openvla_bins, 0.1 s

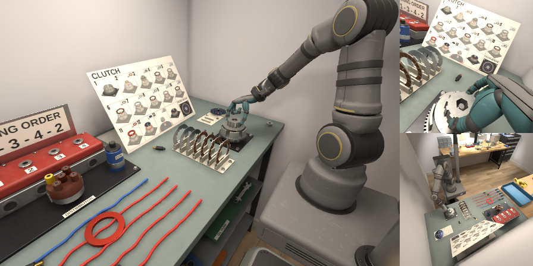R 138 -51 809, -27 95 17, -80 -32 50, 31, tips 13 10 105, 13 69 106, 5 38 53. Base. Camera 452, 3 -86 -51

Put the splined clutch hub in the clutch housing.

129 128 128 130 127 127 49 128 128 128 128 128 128 128 128 128 128 128 128
